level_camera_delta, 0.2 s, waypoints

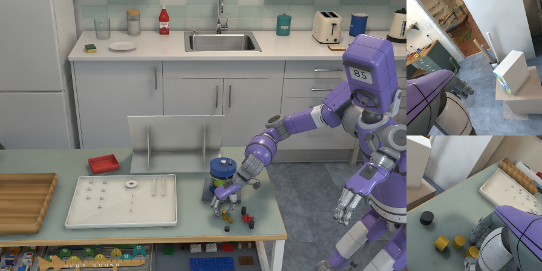R 102 1155 1546, 0 100 1, -99 0 -17, 23, tips 16 32 122, 24 71 124, 7 68 124, -10 41 63. L 413 772 1051, 0 100 0, 83 0 56, 96, tips 15 12 123, 21 -106 124, 4 -106 125, -13 -107 122. Base. Camera 1169, 1 47 88, 100 -2 0

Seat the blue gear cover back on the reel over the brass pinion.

R500488500500494500509t499491502i500500501m500504501r500500503 L500500500 B500500500
